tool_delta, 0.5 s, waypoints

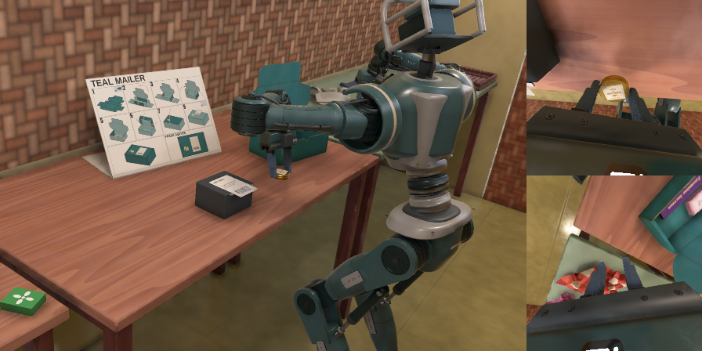R 417 542 1910, -17 98 13, -97 -15 -18, 30. L 120 649 1485, 18 96 -20, 72 1 70, 51. Base. Camera 723, 4 41 91, 99 -10 0

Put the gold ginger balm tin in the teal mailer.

R500500500 L536577435514500553497 B500500500
